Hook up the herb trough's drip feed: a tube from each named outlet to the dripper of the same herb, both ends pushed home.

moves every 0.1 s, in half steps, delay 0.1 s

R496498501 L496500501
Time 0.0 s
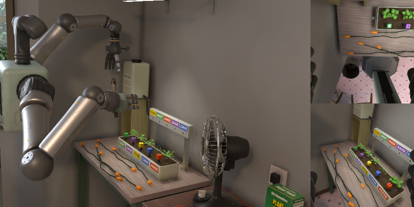C513 R466588615506528596598480500126t500425645i523574647m500574647r477574647e414613512 L445570767499600500545501411126t500576645i523426647m500426647r477426647e388508718

B496498500
B487492500
B475483500
B464476500
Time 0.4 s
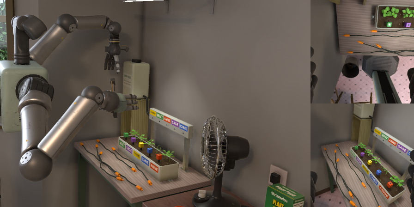C513 R465588613505529596598480500126t500425645i523574647m500574647r477574647e412614509 L444571765499600500545500411126t500576645i523426647m500426647r477426647e386508715

B456470500
B453468500
B453469501
B455471501
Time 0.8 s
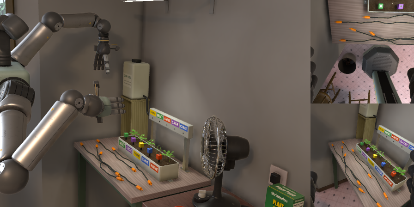C513 R452587590506528596598480500126t500425645i523574647m500574647r477574647e401614491 L431569742500600501545501411126t500576645i523426647m500426647r477426647e376507696

B463476500
B475483500
B487492500
hold
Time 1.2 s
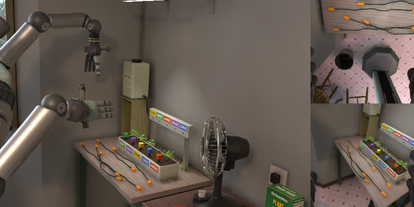C513 R444587575505528596598480500126t500425645i523574647m500574647r477574647e392613473 L422569727500600501545501411126t500576645i523426647m500426647r477426647e366508680

R504500510
hold
L496496496
hold
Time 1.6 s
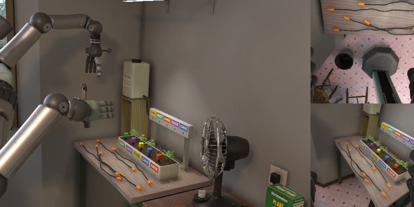C513 R445588578505529596598480501126t500425645i523574647m500574647r477574647e392613473 L423571730499600500545500411126t500576645i523426647m500426647r477426647e365508680

hold
hold
hold
hold
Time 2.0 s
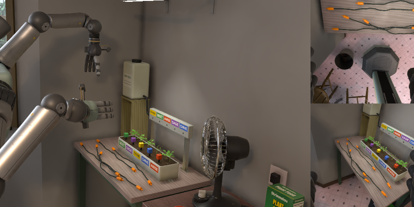C513 R444588576505528596598480500126t500425645i523574647m500574647r477574647e391614473 L422570728499600500545501411126t500576645i523426647m500426647r477426647e365508679

hold
R496496498 L496494498
R496488498e501488499 L494486497e500490503
R496474501e501474499 L494476500e503478500
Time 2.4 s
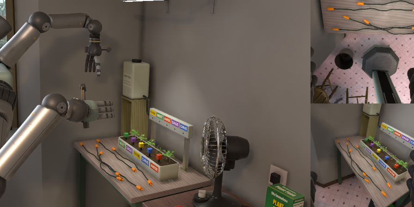C513 R444587576505528596598480500126t500425645i523574647m500574647r477574647e392613473 L423569728499600500545501411126t500576645i523426647m500426647r477426647e365508679

R496464501e501462499 L496466501e504468502
R496456501e504456499 L497458503e500462508
R497446500e507452499 L497448503e492460515
R496448501e507454499 L496448501e494460514
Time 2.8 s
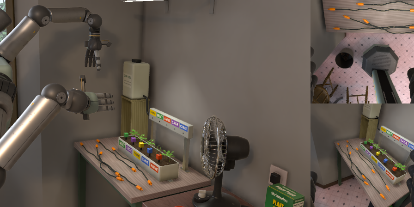C513 R444579576505528596598480500126t500425645i523574647m500574647r477574647e392606473 L423561728499600500545501411126t500576645i523426647m500426647r477426647e365501679

R496454501e504456499 L496454501e498460507
R497458500e501458499 L496460501e501462504
R499458501e501456499 L497460500e501462504
R499462501e500458500 L496462501e504462502
